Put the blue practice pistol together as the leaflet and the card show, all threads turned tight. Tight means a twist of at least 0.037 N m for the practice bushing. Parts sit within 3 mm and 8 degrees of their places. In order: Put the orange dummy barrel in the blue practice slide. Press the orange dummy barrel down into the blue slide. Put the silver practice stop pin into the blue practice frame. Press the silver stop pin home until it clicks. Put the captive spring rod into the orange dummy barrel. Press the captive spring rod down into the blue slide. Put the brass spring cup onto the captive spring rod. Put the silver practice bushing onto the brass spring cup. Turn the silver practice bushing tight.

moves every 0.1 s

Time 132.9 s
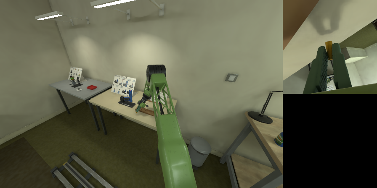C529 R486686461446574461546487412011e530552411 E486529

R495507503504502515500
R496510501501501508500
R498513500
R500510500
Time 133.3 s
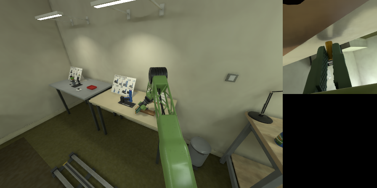C529 R484690462431564465545500411011e533557414 E486529

R500505500
hold
hold
R500502500500500499513
hold
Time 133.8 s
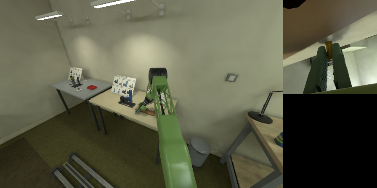C529 R484691462431564465545500411012e533558415 E486529

hold
hold
R503497501
R508493503
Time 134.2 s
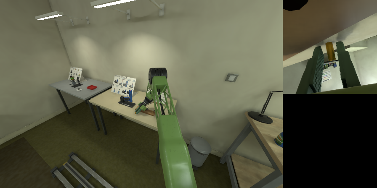C529 R484691462432564465545500411025e533558415 E486529

R511489505501500500500
R512488507503501499500
R509489505505499493500
R504491501508494484500
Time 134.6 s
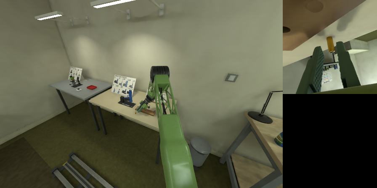C529 R489686465435569468545502411025e535553412 E486529

R500494498510491478500
R500495498512490476500
R499494498514490476500
R497493498515489477500
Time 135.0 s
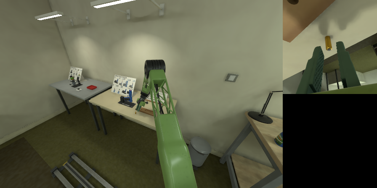C529 R489683464466591475558500418025e523541402 E486529

R496493499516489478500
R495493499516488480500
R494494499515489485500
R493499499511492490500
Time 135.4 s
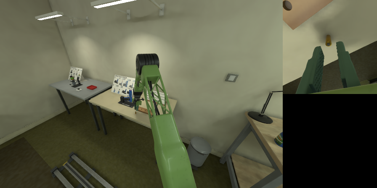C529 R488681464492599492569500428025e511532392 E486529

R495502499506495494500
hold
hold
hold
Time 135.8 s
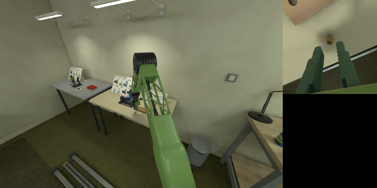C529 R486681464500600500574500432025e508531390 E486529

hold
R500507499
R500514500
R499516500
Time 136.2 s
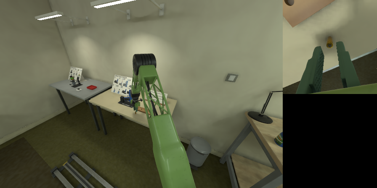C529 R486685463500600500574500432025e507532392 E486529

R500514500
R500511500
R500510500
R500506500
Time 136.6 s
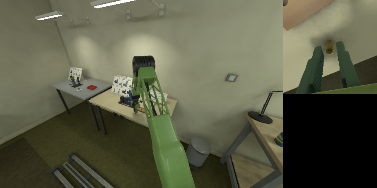C529 R486690463500600500574500432025e507535394 E486529

R500503500
hold
hold
R500500500500500500476
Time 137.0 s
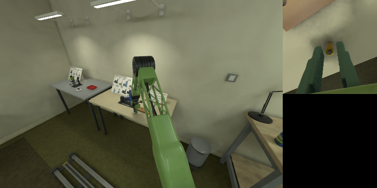C529 R486690463500600500574500432024e507536395 E486529

hold
hold
hold
hold
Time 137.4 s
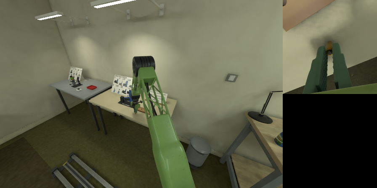C529 R486690463500600500574500432012e507536395 E486529

hold
R500498500
R500491500
R500482500
R500472501501499499500
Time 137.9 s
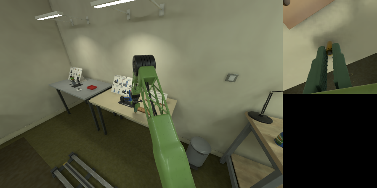C529 R486687463500600500574500432012e507533393 E486529

R499463503501497499500
R497454508501496499500
R495450513502495498500
R492449518503495498500
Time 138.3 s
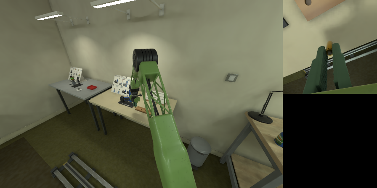C529 R484667467502600503577500437012e508524385 E486529

R490450523503495498500
R489454527502494498500
R487457531503494498500
R486459534503495498500
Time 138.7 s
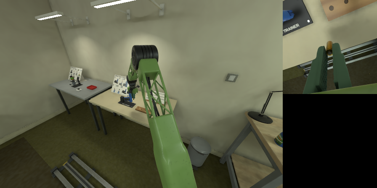C529 R480646478504600507583501444012e507521381 E486529

R484462536503495498500
R482466540503495498500
R482470542503495498500
R482479544503495498500
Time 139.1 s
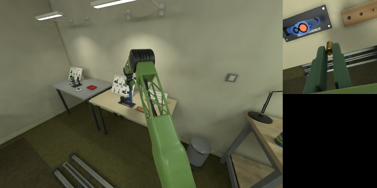C529 R472630495506599511587500450012e503527386 E486529

R482487541502496499500
R486501530
R492511517501499500500
R497509508
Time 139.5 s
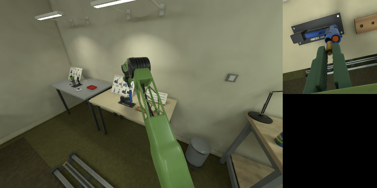C529 R466628507507599513588500453012e499538394 E486529

R499503503
hold
hold
R499505499
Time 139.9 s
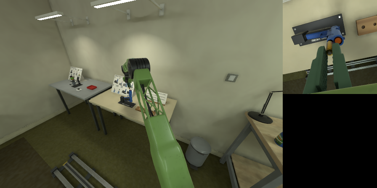C529 R466629509507599513589500453012e499539395 E486529

R499509499500499499500
R500508500
R500506500
R500503499
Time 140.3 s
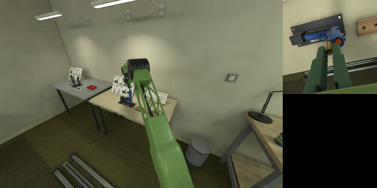C529 R466632509508599513589499454012e498540395 E486529

R499502499
R500501499
R500501499500500501500
R500502500496500503500
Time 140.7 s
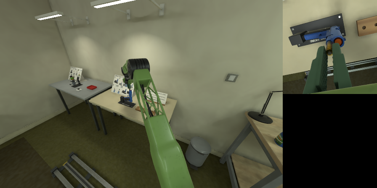C529 R466633508507599514589500454012e499539395 E486529

R500502500492500504500
R500503501491500504500
R500501500492500504500
R501501501495500503500
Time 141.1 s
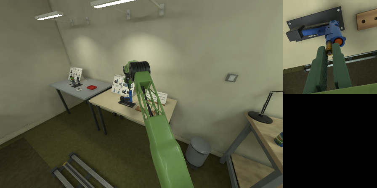C529 R465633508502600503589499454012e500546400 E486529

hold
hold
hold
R500507500
